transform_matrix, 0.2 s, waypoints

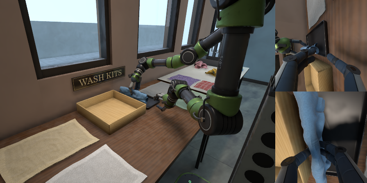R 670 -50 67, 0 18 -98, -1 -98 -18, 6, tips 0 -23 144, 12 -1 146, -12 0 145. L 444 -27 75, 82 -29 -50, -47 17 -87, 30, tips 0 24 146, 12 -23 147, -12 -23 147. Base. Camera -16 749 546, 58 -71 -41, -76 -64 4
right matrix: 1.000 -0.013 -0.003 0.670 -0.012 -0.983 0.185 -0.050 -0.005 -0.185 -0.983 0.067; gripper: 0.006; thumb: 0.000 -0.023 0.144; index: 0.012 -0.001 0.146; middle: -0.012 0.000 0.145
left matrix: -0.331 -0.470 0.818 0.444 -0.944 0.168 -0.285 -0.027 -0.003 -0.867 -0.499 0.075; gripper: 0.030; thumb: 0.000 0.024 0.146; index: 0.012 -0.023 0.147; middle: -0.012 -0.023 0.147
base: 0.000 0.000 0.000

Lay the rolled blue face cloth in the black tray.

right matrix: 1.000 -0.013 -0.005 0.670 -0.012 -0.979 0.203 -0.053 -0.007 -0.203 -0.979 0.061; gripper: 0.000; thumb: 0.000 -0.020 0.143; index: 0.012 -0.003 0.144; middle: -0.012 -0.002 0.144
left matrix: -0.326 -0.475 0.817 0.445 -0.945 0.163 -0.283 -0.027 0.001 -0.865 -0.502 0.075
